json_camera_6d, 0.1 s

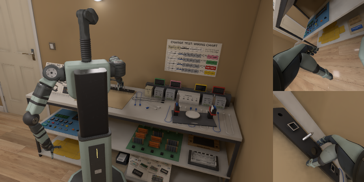R -176 -28 2061, -4 92 40, 31 -37 88, 66, tips 13 0 105, 20 78 106, 6 79 106, -8 33 55. L -667 496 1535, -2 91 42, 35 40 -85, 81, tips 13 10 103, 18 -89 104, 3 -90 105, -11 -90 102. Base. Camera 1620, 3 -92 -40
{"right": {"position": [-0.176, -0.028, 2.061], "rotation": [-0.950, -0.160, 0.270, 0.311, -0.370, 0.875], "gripper": 0.066, "thumb": [0.013, 0.000, 0.105], "index": [0.020, 0.078, 0.106], "middle": [0.006, 0.079, 0.106], "ring": [-0.008, 0.033, 0.055]}, "left": {"position": [-0.667, 0.496, 1.535], "rotation": [0.937, -0.128, 0.326, 0.349, 0.397, -0.849], "gripper": 0.081, "thumb": [0.013, 0.010, 0.103], "index": [0.018, -0.089, 0.104], "middle": [0.003, -0.090, 0.105], "ring": [-0.011, -0.090, 0.102]}, "base": [0.000, 0.000, 0.000]}

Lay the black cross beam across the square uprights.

{"right": {"position": [-0.177, -0.024, 2.063], "rotation": [-0.950, -0.160, 0.269, 0.311, -0.372, 0.875], "gripper": 0.066, "thumb": [0.013, 0.000, 0.105], "index": [0.020, 0.078, 0.106], "middle": [0.006, 0.078, 0.106], "ring": [-0.008, 0.033, 0.054]}, "left": {"position": [-0.667, 0.496, 1.535], "rotation": [0.937, -0.128, 0.326, 0.349, 0.397, -0.849], "gripper": 0.081, "thumb": [0.013, 0.010, 0.103], "index": [0.018, -0.089, 0.104], "middle": [0.003, -0.089, 0.105], "ring": [-0.011, -0.090, 0.102]}, "base": [0.000, 0.000, 0.000]}
